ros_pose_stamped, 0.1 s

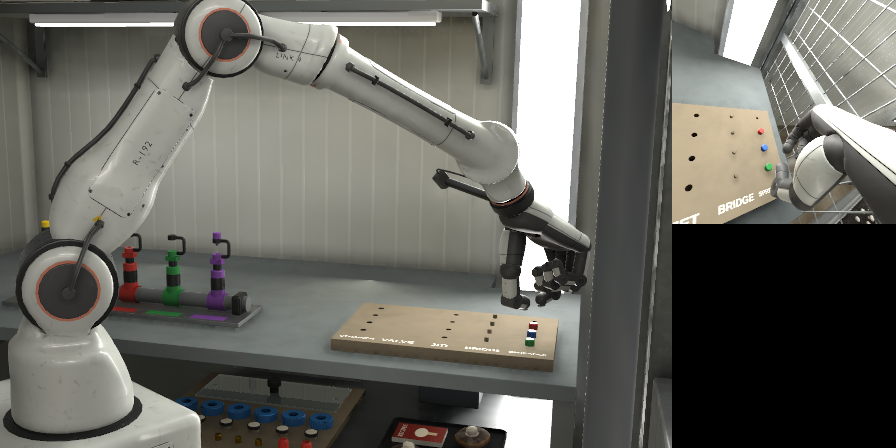R 711 -259 80, 0 0 -100, 98 -17 0, 8, tips 24 45 155, 25 88 157, 9 62 105, -14 57 93, -30 56 84. Base. Camera -445 -993 472, 69 70 -19, 71 -70 1
pose: {position: {x: 0.7108, y: -0.2587, z: 0.0799}, orientation: {x: -0.766, y: -0.642, z: 0.000, w: 0.002}}
gripper: {position: 0.0079}
thumb: {thumb_x: 0.0240, thumb_y: 0.0454, thumb_z: 0.1549}
index: {index_x: 0.0251, index_y: 0.0877, index_z: 0.1569}
middle: {middle_x: 0.0090, middle_y: 0.0617, middle_z: 0.1053}
ring: {ring_x: -0.0139, ring_y: 0.0569, ring_z: 0.0933}
little: {little_x: -0.0301, little_y: 0.0556, little_z: 0.0843}
base: {forward: 0.0000, left: 0.0000, turn_left: 0.000}

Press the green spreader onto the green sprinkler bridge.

pose: {position: {x: 0.7108, y: -0.2586, z: 0.0749}, orientation: {x: -0.766, y: -0.642, z: 0.000, w: 0.002}}
gripper: {position: 0.0074}
thumb: {thumb_x: 0.0236, thumb_y: 0.0451, thumb_z: 0.1549}
index: {index_x: 0.0248, index_y: 0.0872, index_z: 0.1567}
middle: {middle_x: 0.0088, middle_y: 0.0622, middle_z: 0.1053}
ring: {ring_x: -0.0140, ring_y: 0.0563, ring_z: 0.0926}
little: {little_x: -0.0296, little_y: 0.0556, little_z: 0.0843}
base: {forward: -0.0002, left: 0.0000, turn_left: 0.000}
